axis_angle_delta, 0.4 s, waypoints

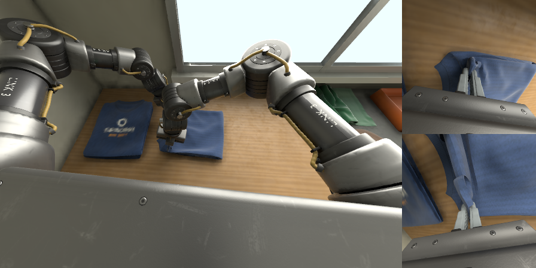R 377 178 58, 5 28 -96, 0 -96 -28, 6. L 566 191 58, 9 -25 -96, -3 -97 25, 7. Base. Head 6 60. Camera 117 8 618, 49 5 -87, 10 -99 0

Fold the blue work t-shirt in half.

right position: 0.4 -4.0 7.0; rotation: -0.97 -0.09 -0.23 0.3; gripper: 0.6
left position: -0.6 -4.1 7.0; rotation: 0.67 0.65 -0.36 0.2; gripper: 0.7
base: 0.0 0.0 0.0
head: -0.2 0.0
